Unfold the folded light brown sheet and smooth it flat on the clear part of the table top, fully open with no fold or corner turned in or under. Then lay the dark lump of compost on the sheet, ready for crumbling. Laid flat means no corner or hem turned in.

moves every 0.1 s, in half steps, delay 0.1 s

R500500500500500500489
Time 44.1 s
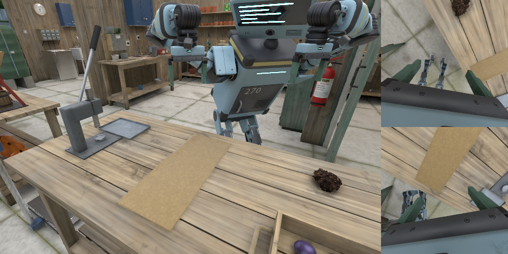C527 R497546422500600499404500473110e462503490 L607546424500600501404500473110e674502462

R510514502502506500500
R525536507504514501476
R541560511506522499500
R554576514506530499478
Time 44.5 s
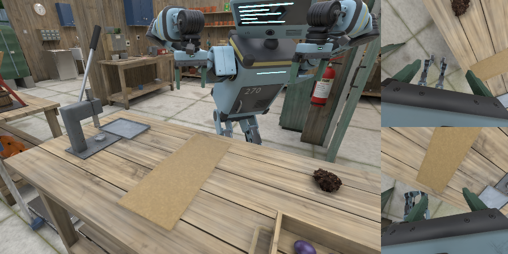C527 R502553424500600502401501483081e463503488 L607546424500600501404500473110e674502462

R560584517508534500500
R562586518508534500477
R562586518509534498500
R562586518509536498475e521490443
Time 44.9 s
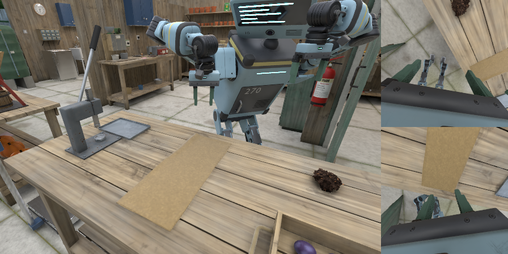C527 R516573427502600509400501509044e466501479 L607546424500600501404500473110e674502462

R560586515509538498500e529490435
R560586517511540498500
R560588517509534498500
R558588515502524498500
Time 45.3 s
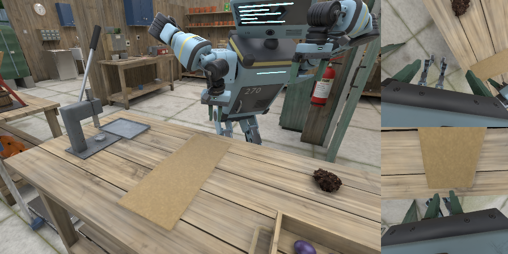C527 R529592431505599515407499537024e473500463 L607546424500600501404500473110e674502462

R552582513500518498500
R546574514500516498500
R538560512500512498500
R527542508500508498500e540502458
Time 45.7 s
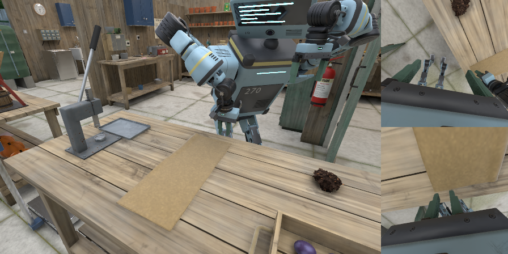C527 R539609434508598516412499548024e483501447 L607546424500600501404500473110e674502462

R516524503498506498500e526500477
hold
hold
R500500500500500500500
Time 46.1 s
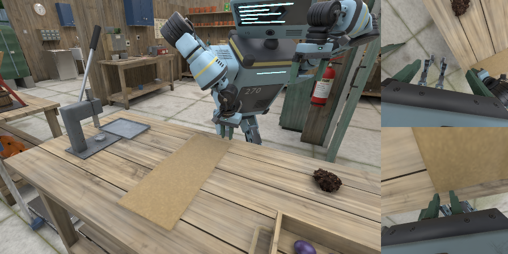C527 R541612435509598515413500550024e487501444 L607546424500600501404500473110e674502462

hold
hold
R498502498
R497508497
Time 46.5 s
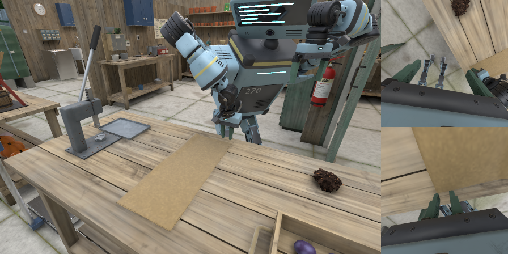C527 R541612435509598515413500550024e487501443 L607546424500600501404500473110e674502462

R498512498
R500510500e493514494
R500510500e487520495
R500510500e489520495
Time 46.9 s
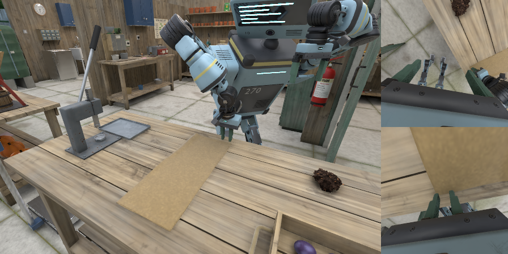C527 R541614435509598515413500550024e486504442 L607546424500600501404500473110e674502462

R500510500e495514495
R500512500
R500512500
R498510500
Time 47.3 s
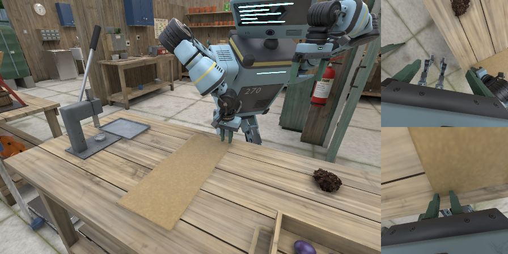C527 R541617435509598515413500550024e485506441 L607546424500600501404500473110e674502462

R500510500
R500510500
R500510500
R500500500
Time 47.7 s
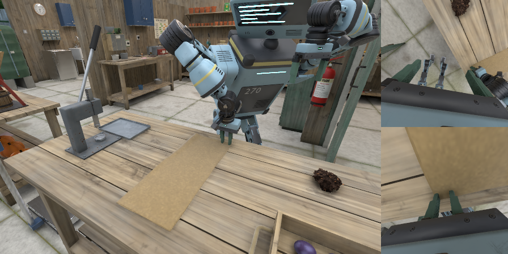C527 R541618434509598515413500550024e486507440 L607546424500600501404500473110e674502462

hold
hold
hold
hold
hold
